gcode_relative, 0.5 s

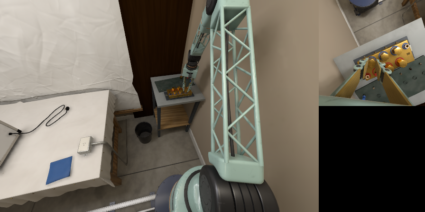R 846 -244 91, 0 0 -100, 54 84 0, 28. Camera 55 194 859, 63 -13 -77, -20 -98 0

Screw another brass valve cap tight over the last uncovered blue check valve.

G91 G1 X0.0 Y0.1 Z-0.2 A-0.1 B0.0 C-44.5 S18.6
